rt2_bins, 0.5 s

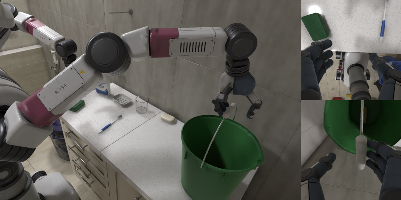R 602 -624 400, 26 -17 -95, -5 98 -19, 62, tips 0 -40 145, 23 39 147, 0 39 147, -23 39 147. L 469 121 192, 8 -6 -99, 0 -100 6, 75, tips 0 47 145, 23 -45 147, 0 -45 147, -23 -45 147. Camera 32 -749 763, 63 54 -56, 67 -74 6

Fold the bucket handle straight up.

0 110 152 183 128 128 128 2 128 102 128 128 155 128 128 155 128 128 155 128 128 128 128 128 128 128 103 128 128 128 128 128 128 128 128 128 128 128 128
